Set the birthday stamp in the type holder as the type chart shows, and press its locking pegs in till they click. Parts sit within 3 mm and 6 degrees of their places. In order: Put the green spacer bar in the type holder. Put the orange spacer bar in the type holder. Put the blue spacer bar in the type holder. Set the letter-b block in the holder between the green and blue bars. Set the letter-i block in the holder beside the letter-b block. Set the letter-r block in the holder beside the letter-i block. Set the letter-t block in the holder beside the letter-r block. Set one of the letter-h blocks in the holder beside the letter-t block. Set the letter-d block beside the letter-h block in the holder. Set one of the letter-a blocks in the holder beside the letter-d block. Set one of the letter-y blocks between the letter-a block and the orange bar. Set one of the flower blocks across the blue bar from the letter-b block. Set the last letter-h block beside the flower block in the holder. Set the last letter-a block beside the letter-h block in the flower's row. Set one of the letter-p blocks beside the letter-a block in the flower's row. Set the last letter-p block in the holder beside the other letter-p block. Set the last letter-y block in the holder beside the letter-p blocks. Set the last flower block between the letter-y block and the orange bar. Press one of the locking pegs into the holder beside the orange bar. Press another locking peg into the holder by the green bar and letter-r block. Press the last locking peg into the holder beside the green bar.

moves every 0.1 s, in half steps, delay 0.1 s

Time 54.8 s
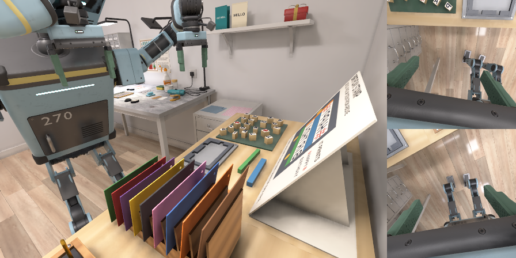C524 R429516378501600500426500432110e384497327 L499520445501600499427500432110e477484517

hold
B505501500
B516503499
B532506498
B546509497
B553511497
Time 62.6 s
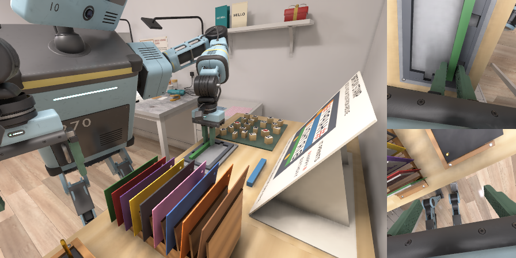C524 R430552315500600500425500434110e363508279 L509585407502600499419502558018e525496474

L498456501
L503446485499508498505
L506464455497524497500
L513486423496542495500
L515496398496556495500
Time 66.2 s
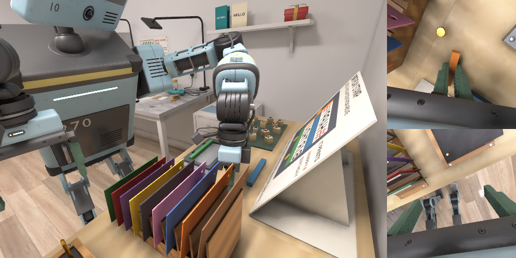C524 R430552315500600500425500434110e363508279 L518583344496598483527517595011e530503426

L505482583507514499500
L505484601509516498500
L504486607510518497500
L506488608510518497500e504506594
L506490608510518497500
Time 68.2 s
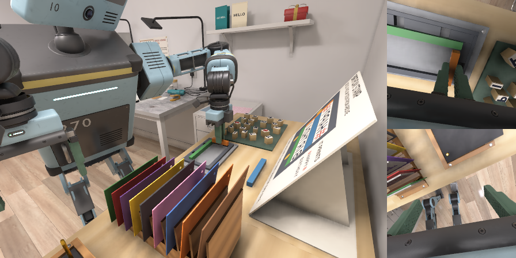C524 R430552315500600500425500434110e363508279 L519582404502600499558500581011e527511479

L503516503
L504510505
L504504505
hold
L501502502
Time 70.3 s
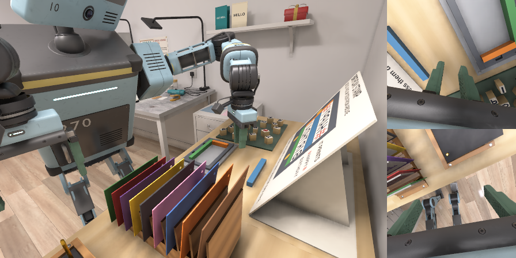C524 R430552315500600500425500434110e363508279 L536576381500600501461499592027e532502453

L546514434499418498500
L534516450499440498500
L518510474499468498500
L506504492
hold
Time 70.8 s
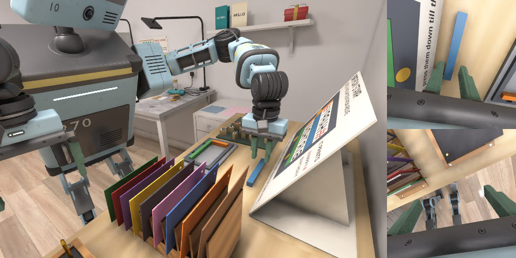C524 R430552315500600500425500434110e363508279 L545579368500600500418500558027e532501441

L500500500500500500500
hold
L498504501
L500520503
L498534504
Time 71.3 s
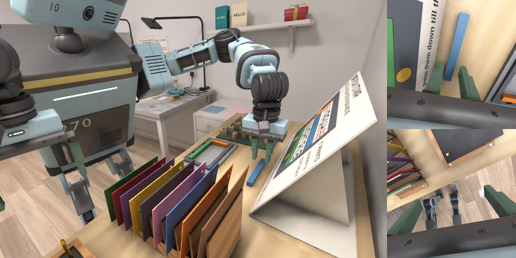C524 R430552315500600500425500434110e363508279 L545581368500600500418500558027e532502440

L498536501
L498526501
L500514500
L500504500500500500480
hold
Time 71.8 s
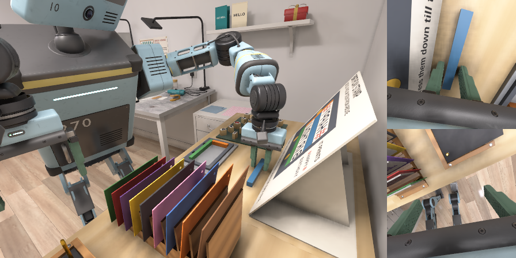C524 R430552315500600500425500434110e363508279 L545587369500600500418500558022e533504439

hold
hold
L500498500
L500486500
L497472503
L476468518
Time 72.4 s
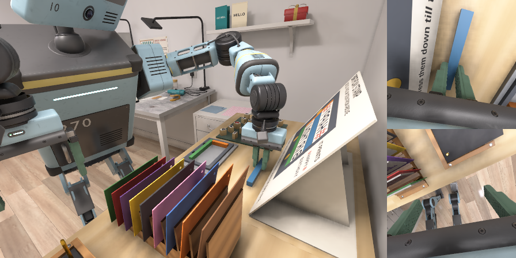C524 R430552315500600500425500434110e363508279 L545585369500600500418500558015e532503440

L452470536e499488548
L428474554
L412478567
L403482572
L405488570
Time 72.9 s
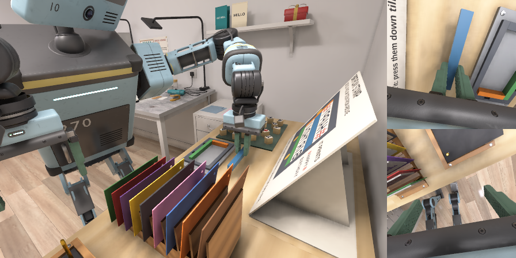C524 R430552315500600500425500434110e363508279 L528578381501600500418501558015e531500456

L422498559
L443506544e497512534
L468506524
hold
hold
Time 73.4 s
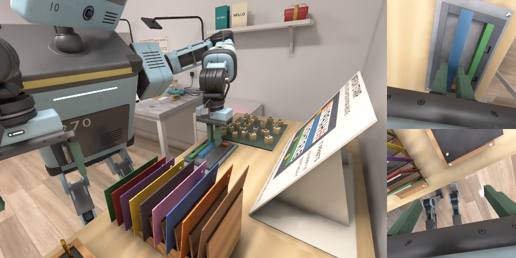C524 R430552315500600500425500434110e363508279 L513578392500600500418500557015e530501464

hold
L500514500503502500500
L500526503
L504520507503502500500
L506508510
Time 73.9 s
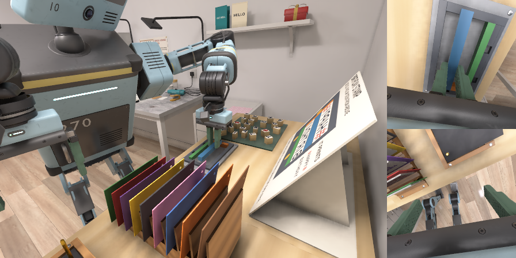C524 R430552315500600500425500434110e363508279 L513581393500600502419499558015e530502463

L505506509
L500512503
L499516498
L500516500
L500510500
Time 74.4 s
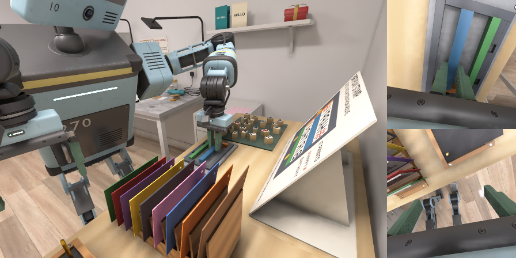C524 R430552315500600500425500434110e363508279 L513584394500600502419499559015e531503463

hold
hold
hold
L500504500502500499510
L500504500502500499507
L500502500
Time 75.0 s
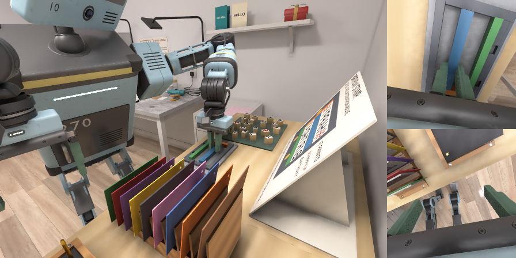C524 R430552315500600500425500434110e363508279 L513585394500600501419499559025e531503463

hold
L500482500
L500454500
L512444508500486500513
L534462524500464500500
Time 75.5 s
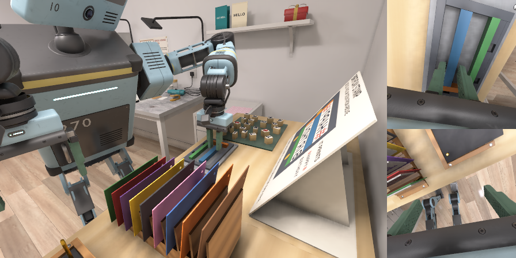C524 R430552315500600500425500434110e363508279 L514579394500600502418499558022e529501466

L556480541500440500500
L572490554500420500500e483542575
L582492559500410500500e478546576
L584496562502408499500e478548566
L583498561502410499500
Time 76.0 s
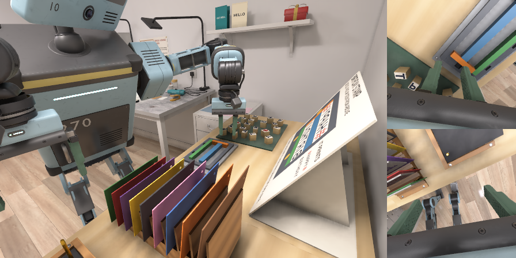C524 R430553315500600500425500434110e363508279 L531574407499600500400499496035e524511485

L586498561500408497500
L586500561500408497500
L586504561503408497500
L575508554503418497500
L559510544502434499500
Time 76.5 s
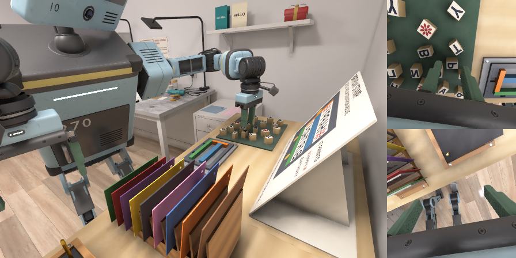C524 R430552315500600500425500434110e363508279 L553574424499600500437499422035e519519494

L537508529500458497500
L518504511500482497500
hold
hold
L500500500
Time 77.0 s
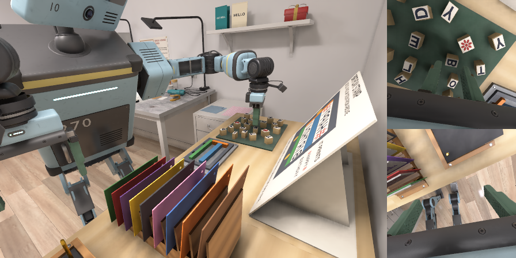C524 R430552315500600500425500434110e363508279 L559576429500600500460500408035e519521495

L498510501
L497530500
L496538501
L497532500
L500520500
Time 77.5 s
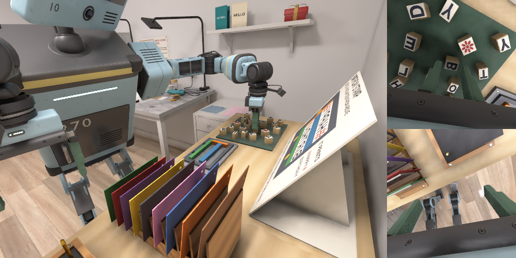C524 R430552315500600500425500434110e363508279 L559582429500600500459500409035e519522495

hold
L500502500500502500482
hold
hold
hold
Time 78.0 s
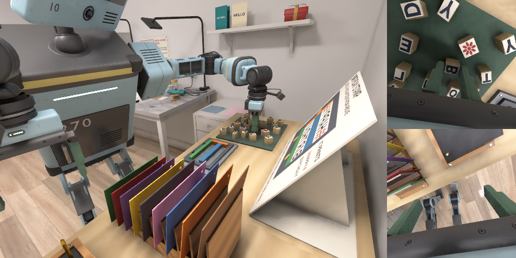C524 R430552315500600500425500434110e363508279 L559583429500600500458500409024e519521495

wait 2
L500492500
L500478500
L492460494500506500500
L479444484500516500500
L456446467501536502500
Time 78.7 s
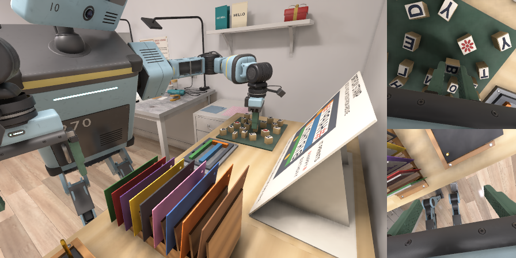C524 R430552315500600500425500434110e363508279 L558577428501600500456500410023e519521495

L431464446501558502500
L412484433500572500500
L402498428498580501500e520466465
L399504428500582503500e524458451
L400508425500582503500e526448435
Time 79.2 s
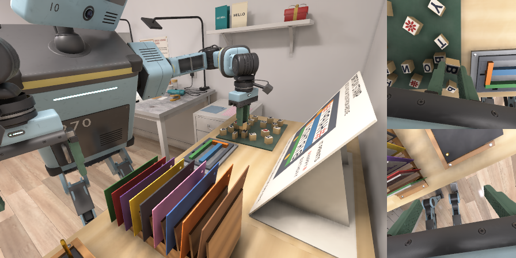C524 R430552315500600500425500434110e363508279 L537571412501600500413501451023e524511486

Re498492501 L400506425498582501500e526448423
L401508427498582501500
L401508427498582504500
L400508425498582504500
L409508433498572501500
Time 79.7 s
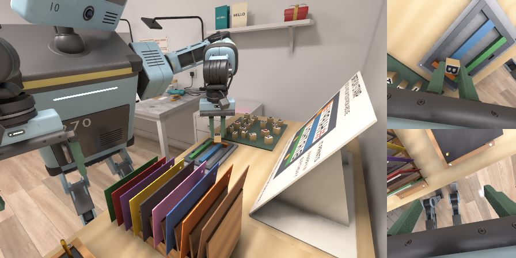C524 R430552315500600500425500434110e363507279 L511573392500600501403500524023e529497461

L426508444498558501500
L455508465498538501500e502494443
L480504483498518501500
hold
hold
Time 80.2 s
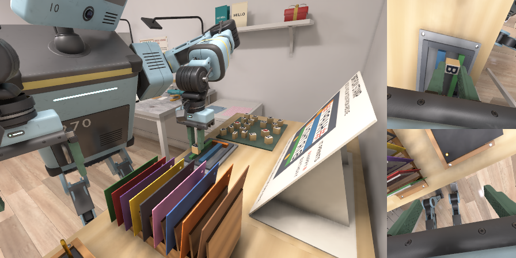C524 R430552315500600500425500434110e363507279 L498574382500600500419500559023e530494447

hold
L500518500497498500500
L498536501496498498500
L498538501
L497530500
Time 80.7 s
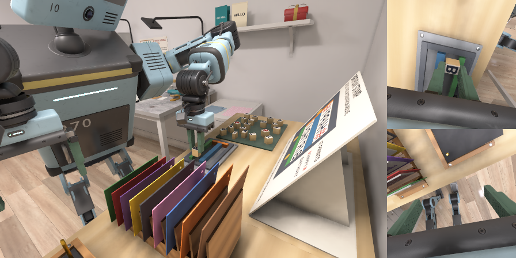C524 R430552315500600500425500434110e362507279 L498579382501600498419502558023e531496446

L496520498
L495508497
L497502497
hold
hold
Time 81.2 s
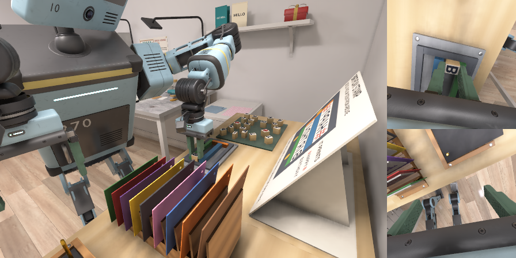C524 R430552315500600500425500434110e363507279 L497582381501600498419502558023e531497444

L499500498500500500510
L499500498500500500507
hold
hold
L501484502
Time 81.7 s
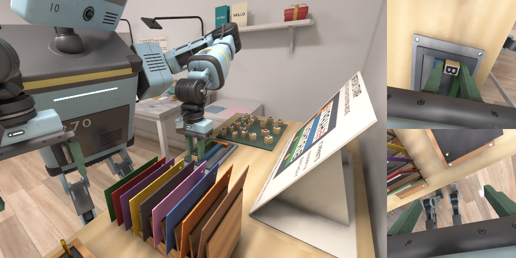C524 R430552315500600500425500434110e362507279 L497582381501600498419502558030e531497443

L500454500
L513444512500486500505
L534462534500460500500e498502565
L558484559501434502500e499524595
L576496577501414502500e492540614
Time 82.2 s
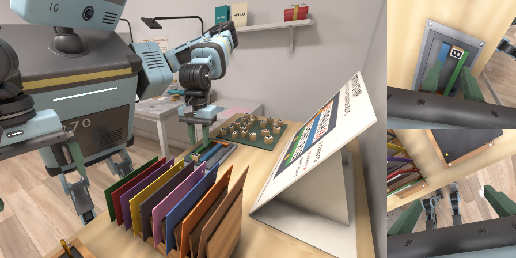C524 R430552315500600500425500434110e362507279 L504573388501600499406502534035e530496458

L585500585503402500500e486556625
L587502586503398500500
L588504588502398499500
L591508588502398499500
L580512579503408500500
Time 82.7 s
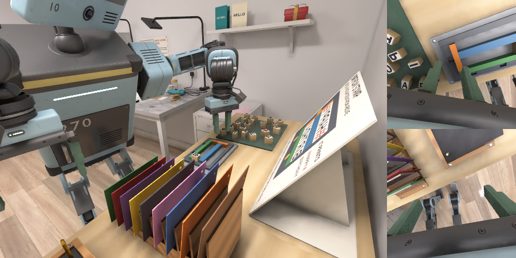C524 R430552315500600500425500434110e362507279 L526573412500600499416500445035e522514489

L563516562503428500500
L541514539502452499500
L518508518502478499500
hold
hold
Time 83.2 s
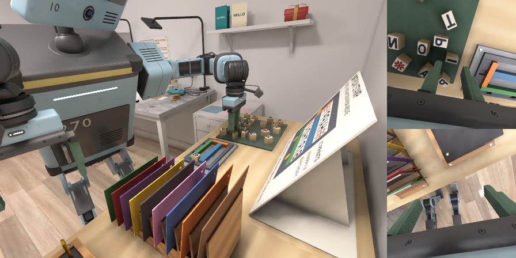C524 R430552315500600500425500434110e362507279 L535576421500600500442500418035e518523496

hold
L502518499500506500500
L502536499500510500500
L500538500500508500500
L500526500
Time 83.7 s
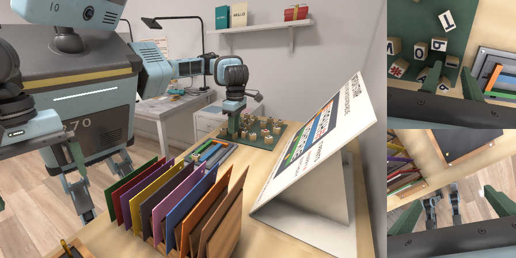C524 R430552315500600500425500434110e362507279 L536582421500600500438500421035e518523496

L500514500
L500504500499500498482
L500500500
hold
hold
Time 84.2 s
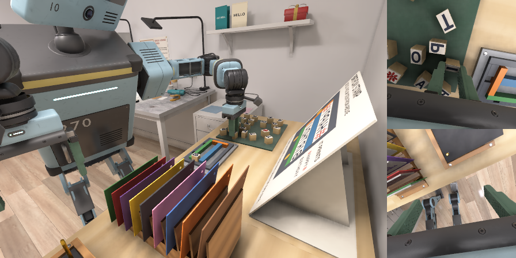C524 R430552315500600500425500434110e362507279 L536583421501600500438500421023e518523496

L500498500
L500486500501500502493
L497472497500504500504
L480470480500524500500
L458474460500550500500
L440478438500574500500
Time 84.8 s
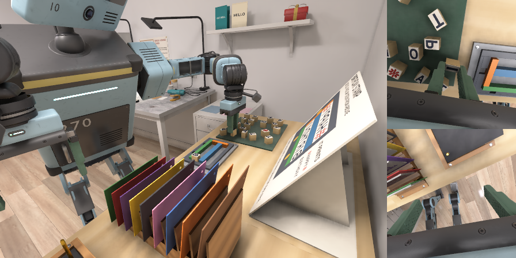C524 R430552315500600500425500434110e362507279 L531578417501600500425501434023e520518493

L426482426500590503500e536430428
L421484423500596503500e534432413
L418488423498598501500e528432400
L420490421498600501500e522434390
L421494423498596501500e516448389
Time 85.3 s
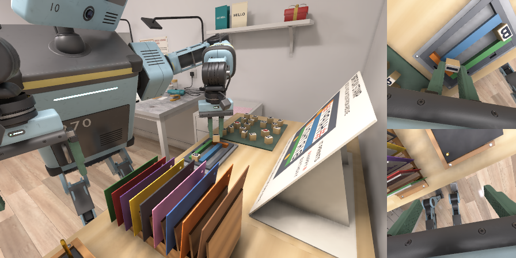C524 R430552315500600500425500434110e363507279 L511574396501600501401501516023e528499468

L434502435498580504500
L451506452500558503500
L472504474498532501500
hold
L500500500498502501500
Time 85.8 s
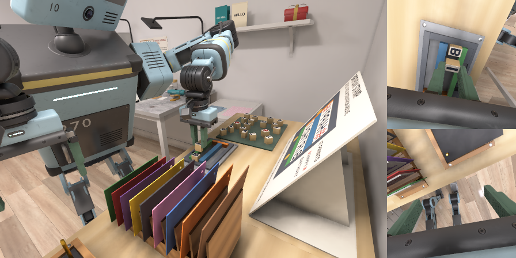C524 R430552315500600500425500434110e363507279 L500574385500600500418500558023e530494451

hold
hold
L500514500497500497500
L497526500496500495500
L496530498497500497500
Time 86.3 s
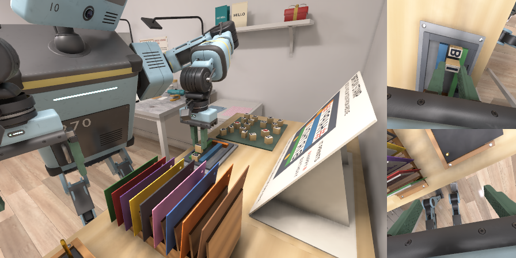C524 R430552315500600500425500434110e362507279 L500577385501600499419502558023e530495451

L497526497
L497522500
L497518500
hold
hold
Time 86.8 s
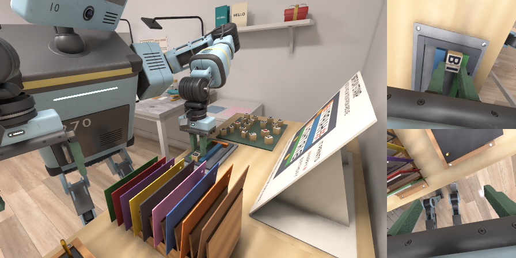C524 R430552315500600500425500434110e362507279 L499582385502600498419503558023e531497448

hold
L498500501500500500510
L500500500500500500507
L500500500
hold
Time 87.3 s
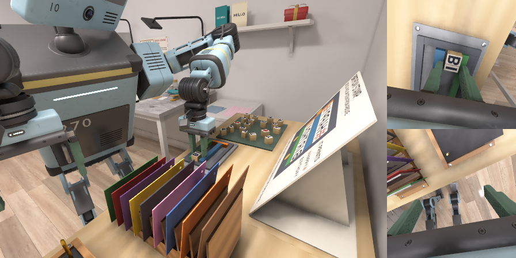C524 R430552315500600500425500434110e362507279 L499582385502600498419503558030e531497448

L500484500
L500454500
L511446507500486500505e493486532
L531466518500458500500e496504545
L554486533502430499500e498516559
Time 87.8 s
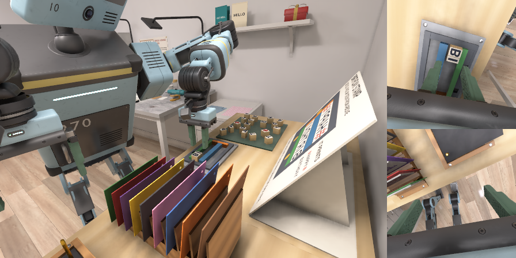C524 R430552315500600500425500434110e362507279 L502574387502600498411503546035e530495455

L570494543502408499500
L577496547500398500500
L577498547501396502500
L576500549503396500500
L577500547502394499500e488540560
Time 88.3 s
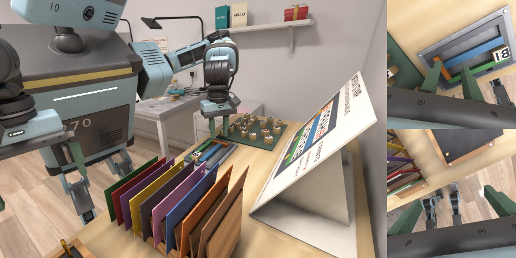C524 R430552315500600500425500434110e362507279 L522573399501600501410502457035e527501474

L577500547502394499500
L578500549502394499500
L577500547502396499500
L577500547502394499500
L577502547500396497500
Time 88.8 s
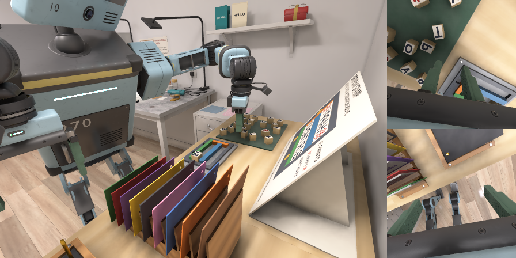C524 R430552315500600500425500434110e362507279 L542573413500600502486502401035e523511486

L580502548500396497500
L579502546500396500500
L577502547500394500500
L578502549502394499500
L579502546500396497500
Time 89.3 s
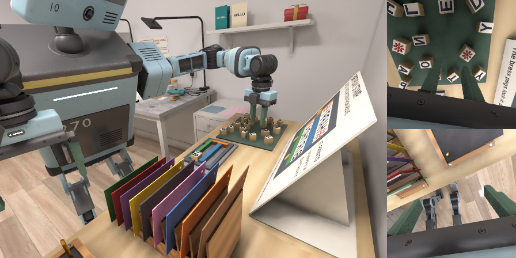C524 R430552315500600500425500434110e362507279 L563573426499600501574501433035e522514490

L579504546500394497500e505504496
L577506547502394499500
L578508549502394499500
L580506548502396496500
L572506544503406497500
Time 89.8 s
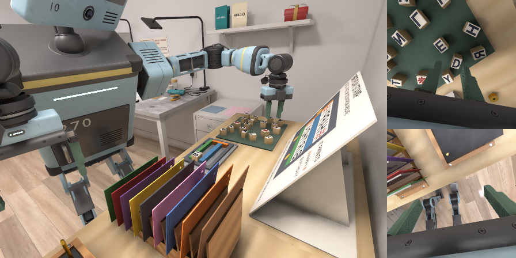C524 R430552315500600500425500434110e362507279 L584575439499600500597501524035e524513486

L555508534502424499500
L538508520500450497500
L518504509500478497500
hold
hold
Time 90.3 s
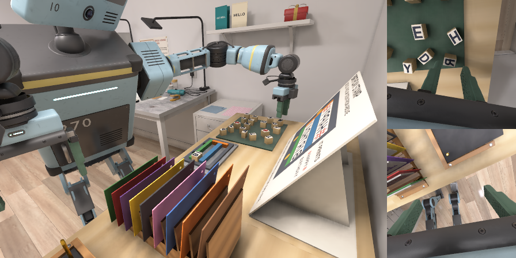C524 R430552315500600500425500434110e362507279 L592576444500600500580500560035e526510482

hold
L496520498500498500500
L493538495500496500500
L495540497501496502500
L499526498
L500512500
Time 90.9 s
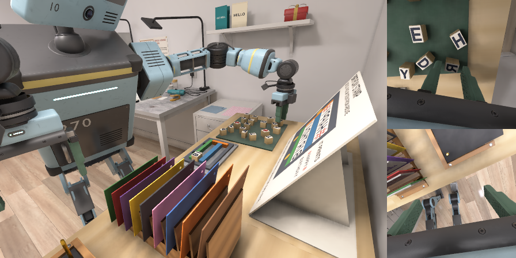C524 R430552315500600500425500434110e362507279 L592583444500600501579500562035e526512481

L500504500499500498482
hold
hold
hold
L500498500
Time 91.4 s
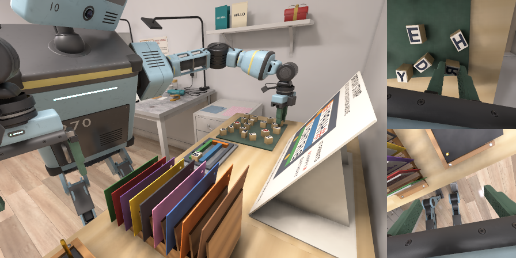C524 R430552315500600500425500434110e362507279 L592584444500600500579500562023e526512481

L500486500500500500493
L499470498500502500504
L489450493500516500500
L477440485501534502500
L457454474501560502500
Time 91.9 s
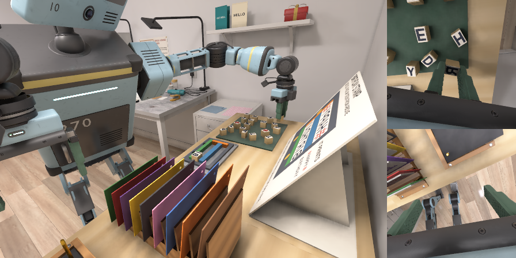C524 R430552315500600500425500434110e362507279 L589574442501600500586500552023e525510484

L440476464500584503500
L431492459498594501500
L428498456498598501500
L428500456498600501500
L430500457500600503500
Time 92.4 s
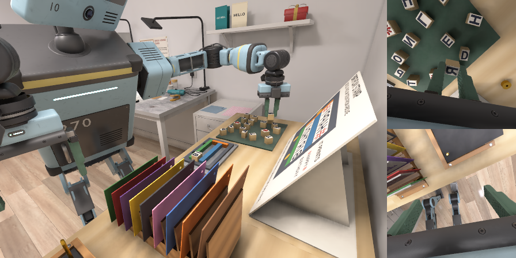C524 R430552315500600500425500434110e362507279 L572571431501600500595499469023e522514490

L428502459500600503500
L428500459498600501500
L430500457498598501500e503504497
L428500456498600501500
L428502456500602500500
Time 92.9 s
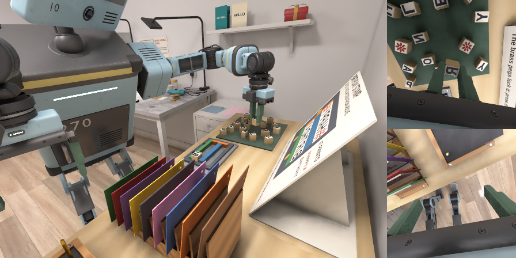C524 R430552315500600500425500434110e362507279 L553571419500600500532500405023e522514490

L430500457498600501500
L428502459500600503500
L430504457500600503500
L430504457500600500500
L430504457498600501500e513474466
